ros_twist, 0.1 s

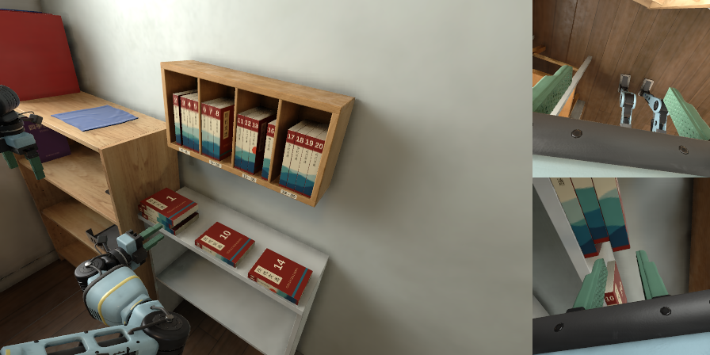R 600 -141 60, 99 -16 0, 0 0 100, 36. L 505 249 222, 0 0 -100, 0 -100 0, 110. Base. Camera 128 -628 685, 82 25 -52, 36 -93 12

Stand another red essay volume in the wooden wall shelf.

right_twist: {linear: {x: 0.090, y: -0.017, z: 0.008}, angular: {x: 0.00, y: 0.00, z: 0.00}}
right_gripper: {position: 0.036}
left_twist: {linear: {x: 0.000, y: 0.000, z: 0.000}, angular: {x: 0.00, y: 0.00, z: 0.00}}
left_gripper: {position: 0.110}
cmd_vel: {linear: {x: 0.000, y: 0.000}, angular: {z: 0.00}}
